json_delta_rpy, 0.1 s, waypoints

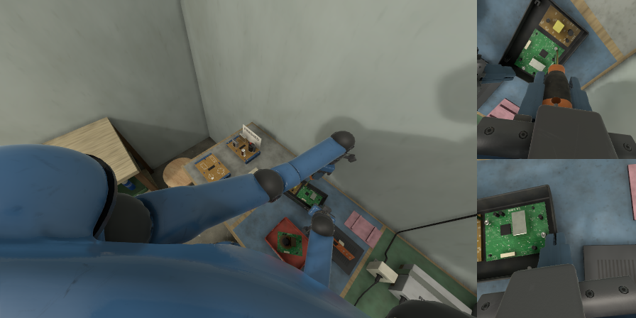R 444 -290 845, 62 -27 -74, -40 -92 0, 2. L 551 -212 976, 0 0 -100, 100 5 0, 33. Base. Camera 98 21 1622, 54 17 -83, 30 -95 0

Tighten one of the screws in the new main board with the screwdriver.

{"right": {"position": {"x": -0.1, "y": 0.2, "z": 0.1}, "rotation": {"roll": 0.3, "pitch": 0.7, "yaw": 0.4}, "grip": 0.00}, "left": {"position": {"x": -1.4, "y": 0.0, "z": -9.0}, "rotation": {"roll": 0.1, "pitch": -0.5, "yaw": -0.3}, "grip": 0.24}, "base": {"forward": -0.2, "left": -0.1, "turn_left": 0.0}}
